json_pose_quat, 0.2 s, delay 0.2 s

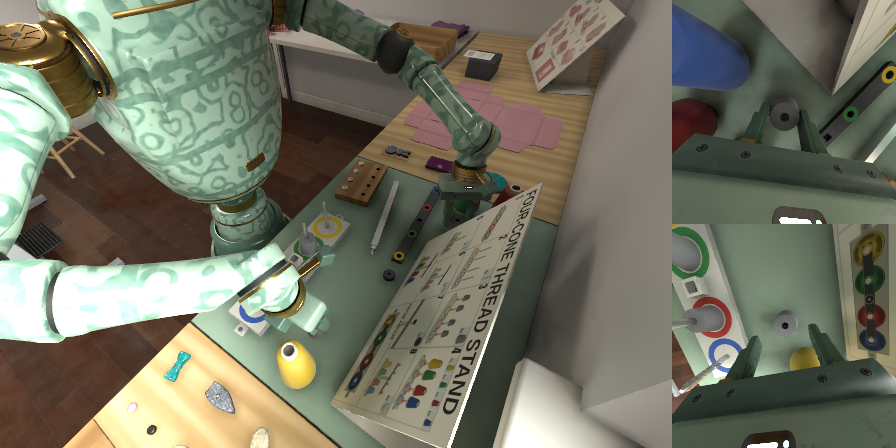R 466 -216 82, 0 25 -97, 100 -2 -1, 66. L 613 185 38, 12 -22 -97, -87 -50 0, 39. Base. Camera 668 -369 604, -41 52 -75, 83 56 -6
{"right": {"position": [0.466, -0.216, 0.082], "rotation": [0.089, -0.709, -0.694, -0.087], "gripper": 0.066}, "left": {"position": [0.613, 0.185, 0.038], "rotation": [0.066, 0.858, -0.497, 0.110], "gripper": 0.039}, "base": [0.000, 0.000, 0.000]}

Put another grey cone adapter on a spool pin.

{"right": {"position": [0.467, -0.214, 0.066], "rotation": [0.091, -0.703, -0.699, -0.093]}, "left": {"position": [0.556, 0.152, 0.087], "rotation": [0.067, 0.858, -0.497, 0.110], "gripper": 0.000}}
